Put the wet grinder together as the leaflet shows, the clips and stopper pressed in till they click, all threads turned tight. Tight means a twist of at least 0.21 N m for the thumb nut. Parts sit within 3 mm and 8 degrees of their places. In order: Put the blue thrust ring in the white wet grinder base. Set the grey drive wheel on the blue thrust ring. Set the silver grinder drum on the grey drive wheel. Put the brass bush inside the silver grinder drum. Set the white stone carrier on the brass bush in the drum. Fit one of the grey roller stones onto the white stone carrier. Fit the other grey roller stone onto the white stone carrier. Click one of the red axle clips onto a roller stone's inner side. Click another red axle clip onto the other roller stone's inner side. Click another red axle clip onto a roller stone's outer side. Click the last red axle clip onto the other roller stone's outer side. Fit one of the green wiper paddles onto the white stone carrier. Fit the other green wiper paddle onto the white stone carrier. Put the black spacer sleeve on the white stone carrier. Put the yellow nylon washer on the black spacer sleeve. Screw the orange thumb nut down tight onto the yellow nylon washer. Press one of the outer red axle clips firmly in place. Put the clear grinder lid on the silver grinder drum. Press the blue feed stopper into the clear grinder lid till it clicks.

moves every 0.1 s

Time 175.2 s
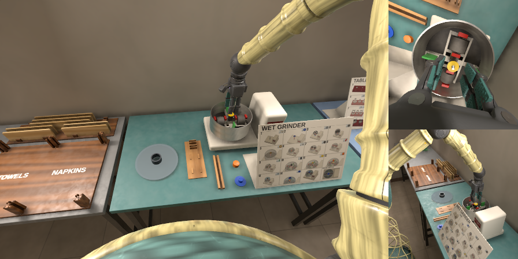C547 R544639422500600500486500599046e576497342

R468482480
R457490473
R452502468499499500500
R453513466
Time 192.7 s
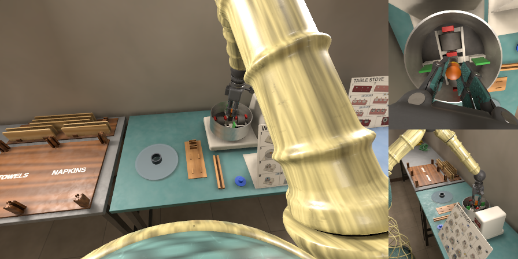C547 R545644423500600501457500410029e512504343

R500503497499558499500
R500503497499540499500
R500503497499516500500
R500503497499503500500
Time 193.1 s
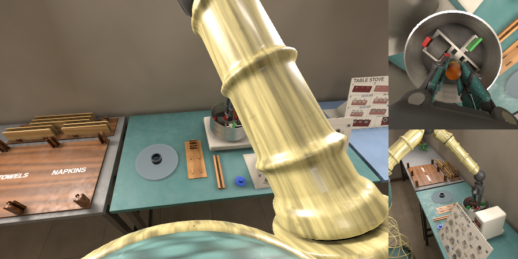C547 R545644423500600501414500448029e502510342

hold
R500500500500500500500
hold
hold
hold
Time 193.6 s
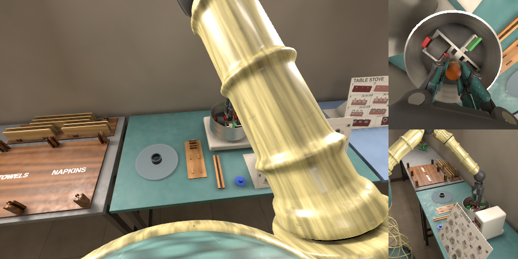C547 R545644423500600501414500449029e501510343

R500500499499495500510
R500501499499474500509
R500503498500452500500
R500502499500442500500
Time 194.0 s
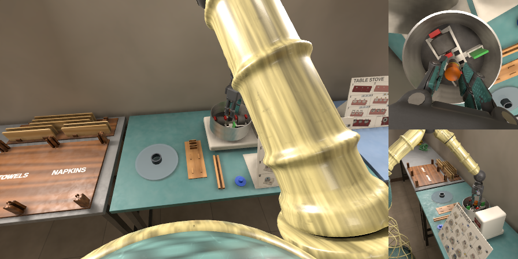C547 R545645422500600500447500415038e507507343

R500500499500439500500
R500498500500439501500
R499499500500440501500
R500499501501440501500
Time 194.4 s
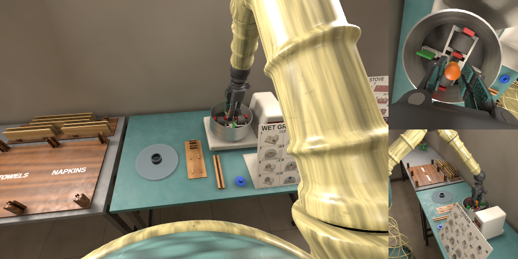C547 R545645422500600500534500406038e524500344

R500500500501440501500
R500499500500440500500
R499499500500440500500
R499499501501441501500
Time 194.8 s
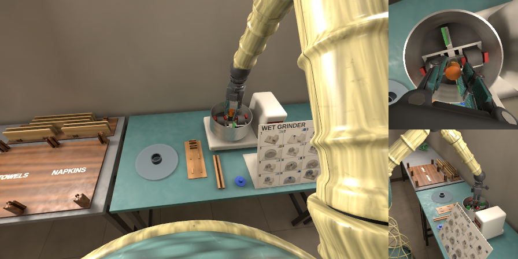C547 R545645423500600500595500468038e542497345

R499499500501440501500
R500499500500440500500
R500500500500440500500
R500500500501440500500
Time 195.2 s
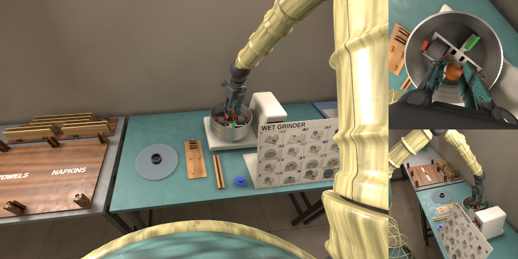C547 R545645423500600500584500555038e561498345

R500500499501441500500
R500499499500441500500
R500499500500440500500
R500500500500440501500
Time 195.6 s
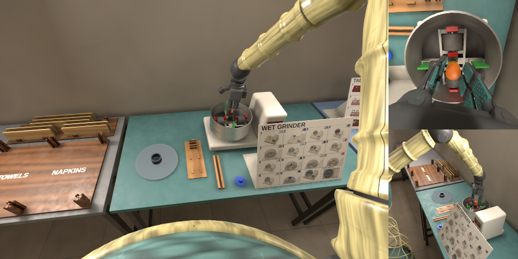C547 R545645423500600500509500600038e578502346

R500500500500440501500
R500500500501440500500
R500499500501441500500
R500499499500442500500
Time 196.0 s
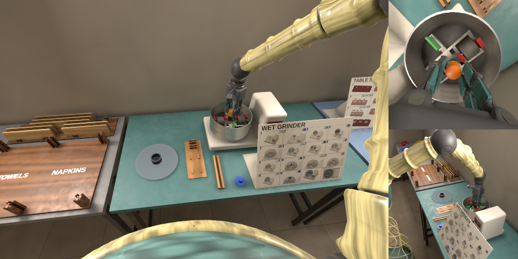C547 R545645423500600500429500570038e594510345

R500500499500445500500
R500500500500464501500
R499500500500486501500
hold
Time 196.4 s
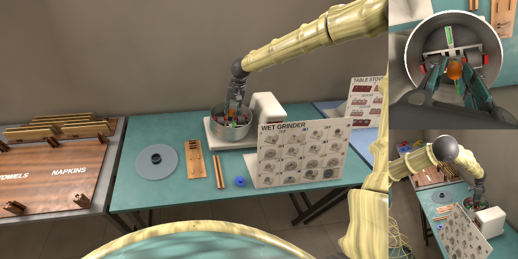C547 R545645422500600500406500533038e602516345

hold
hold
hold
R500500500500524500487
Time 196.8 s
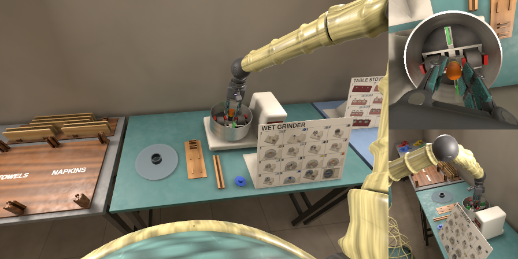C547 R545645422499600500407500537038e602516345

R499500500500548500500e479484500
R498499499500558500500
R499499499499560499500
R499499499499561500500
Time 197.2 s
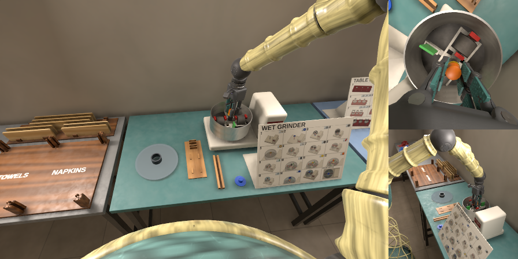C547 R545645423500600500457500590029e591508346

R499499499499560500500
R499499499499560499500
R499500499499560499500
R499500500499560499500
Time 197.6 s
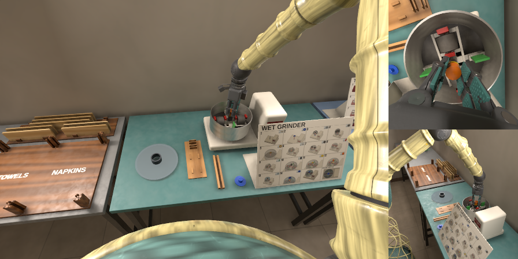C547 R545645423500600501554499584029e574500345

R499500500499560500500
R499500500499560500500
R499500500499560500500
R499500500499560500500
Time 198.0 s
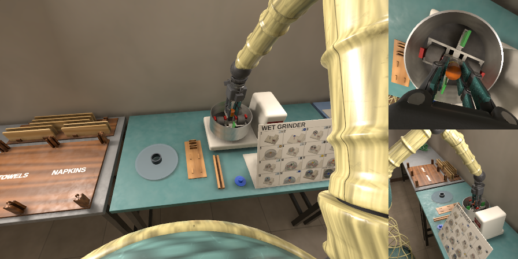C547 R545645423500600501599500510029e555497345

R499501500499560500500
R499501499499560500500
R499501499499560500500e460504500
R500501499499560499500
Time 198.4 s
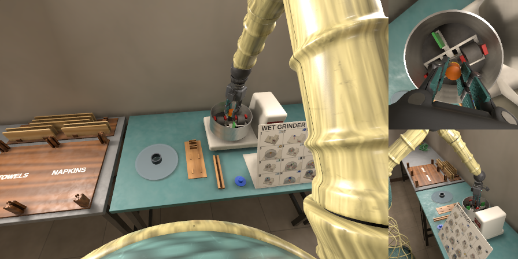C547 R545645423500600501577501437029e537497345

R500501499498560499500
R500502499498560500500
R500502499499560499500
R500502498499559499500
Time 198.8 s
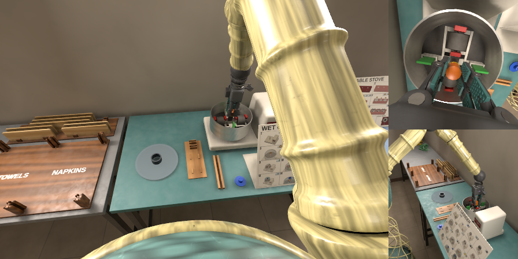C547 R545645423500600501487501401029e520501344

R500502498498560499500
R500502498498560499500
R500502498498557499500
R500502498499537500500
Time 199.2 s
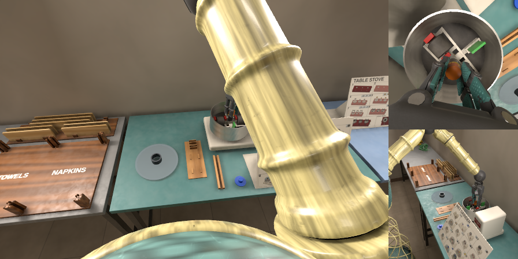C547 R545645423500600501418500443029e503509343

R500502497499515500500
hold
hold
R500500500500500500500
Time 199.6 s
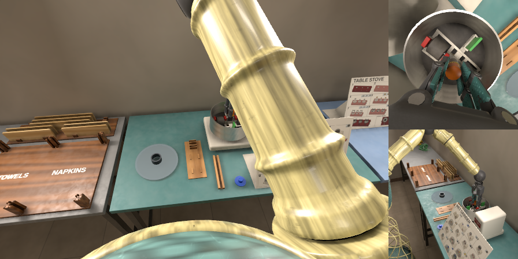C547 R545645423500600501414500449029e501510343

hold
hold
hold
R500501498499474500510
R500502498499449500509
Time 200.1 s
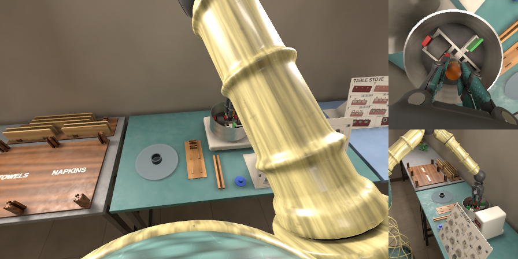C547 R545645423500600500422500438033e504509343

R501502498500439500500
R501500499501439501500
R499498500500439501500
R499499500500440500500
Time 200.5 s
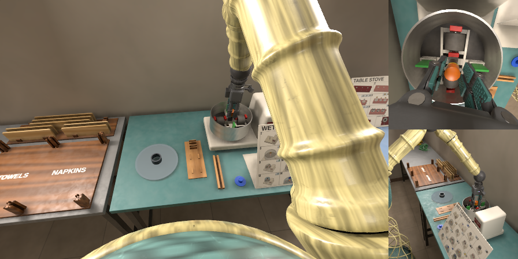C547 R545646422500600500501500400038e520502344

R500499501501440500500
R500499500500440501500
R500499500500440501500
R500499500500440501500
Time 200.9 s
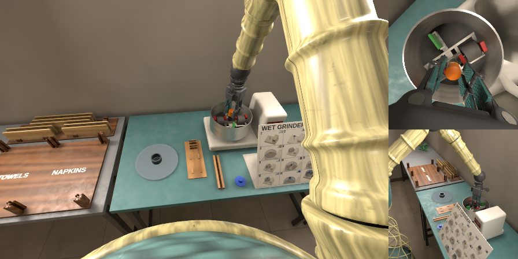C547 R545646423500600500579500439038e538498345

R499499500501440500500
R499499500501440500500
R500499500500441500500
R500500500500440500500
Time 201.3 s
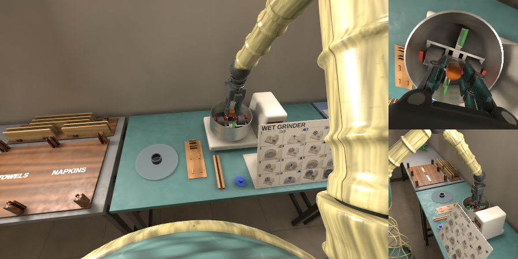C547 R545645423501600500597499524038e556497345

R500500500500440501500
R500500500500440501500
R500499500501440500500
R500499500501440500500
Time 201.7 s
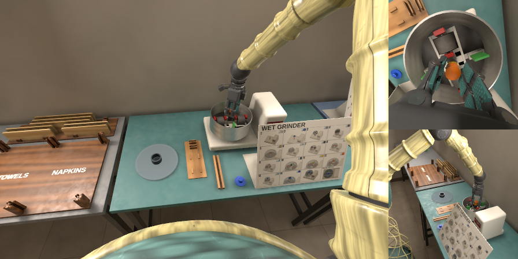C547 R545646423500600500542500591038e574501346

R500499499500440500500
R500500500500440501500
R500500500501441501500
R500500500501441500500
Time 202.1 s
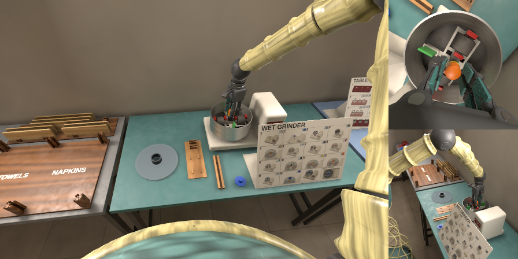C547 R545646423500600500455500589038e591508346

R500499499501442500500
R499500499500445500500
R500500500500464500500
R500500500500486500500
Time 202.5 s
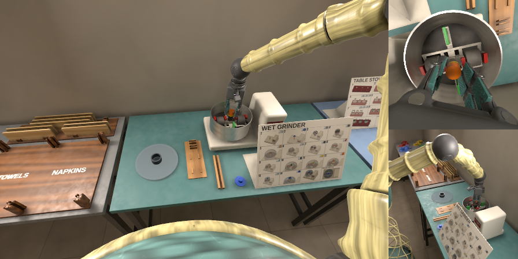C547 R545646423500600500407500536038e601515345

hold
hold
hold
hold
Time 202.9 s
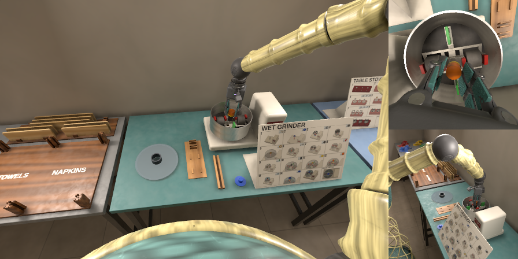C547 R545645423500600500406500534038e602516345

R500500500500524500486
R499500500500548500500e480486501
R498499500500558500500
R499500500499559500500
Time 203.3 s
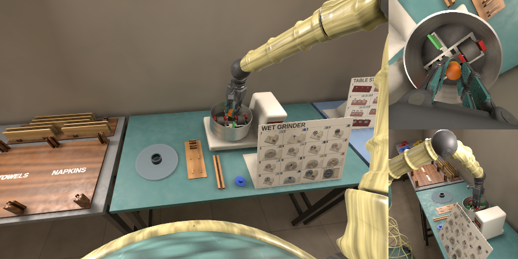C547 R545646423500600500438500579029e595511346

R499500500499560500500
R499500500500560500500
R499500500500560499500
R499500500499560499500
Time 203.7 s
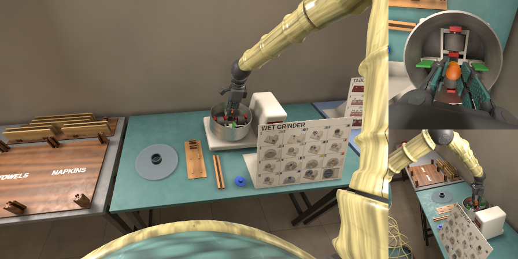C547 R545646423499600500512500599029e579503346

R499500500499560499500
R499500500499560499500
R499501500499560500500
R499501500499560500500
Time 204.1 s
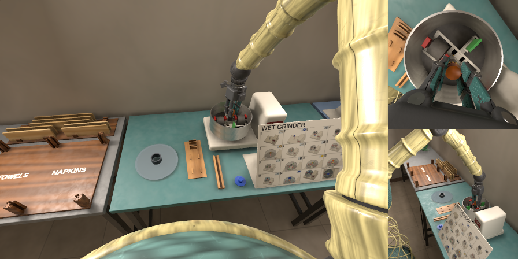C547 R545646423500600501590500543029e560498345

R499501500498560500500
R499501500498560500500
R499501500499561500500
R499502499499560499500
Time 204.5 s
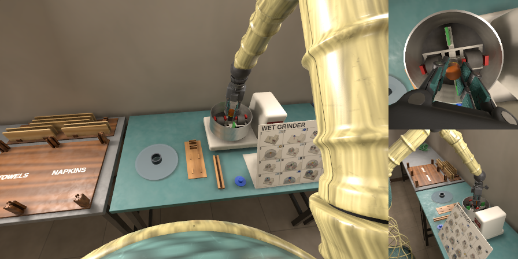C547 R545645423500600500590500455029e542497345

R499502499499560499500
R500502499499560499500
R500502499499560499500
R500502499499560499500
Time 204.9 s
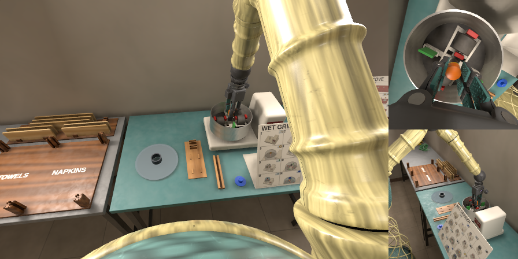C547 R545645423500600500521501402029e524500344

R500503499499560499500
R500503499498560499500
R500503498498560499500
R500503498499557499500
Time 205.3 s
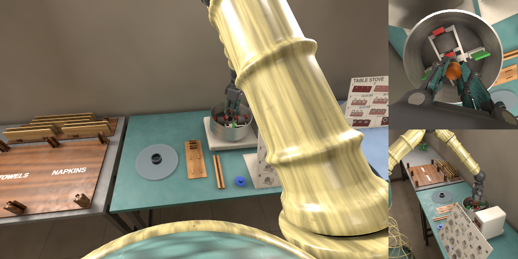C547 R545645423500600501436500423029e507507343

R500503498499537499500
R500503498499515499500
hold
hold
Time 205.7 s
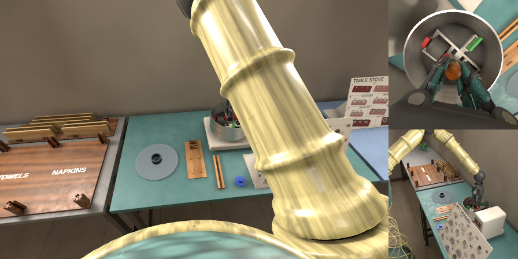C547 R545645423500600501414500449029e501511343

R500500500500500500500
hold
hold
hold
R500500500500500500500
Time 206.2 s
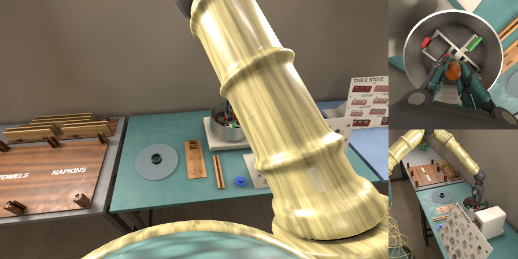C547 R545645423500600501414500449029e501511343

hold
hold
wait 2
R500501499499476500510
R500502499499454500509
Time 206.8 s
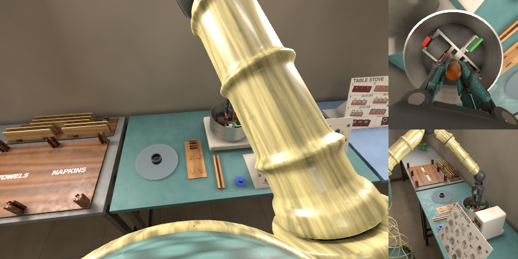C547 R545645423500600500420500439029e503510343

R500502498500444501500
R501501499500441501500
R500499500500440501500
R499499500500440500500
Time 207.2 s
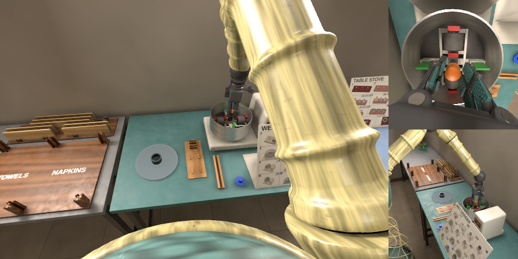C547 R545646423500600500494500400038e519503345

R499499500501440500500
R500499500501440501500
R500499500500440501500
R500499500500440501500
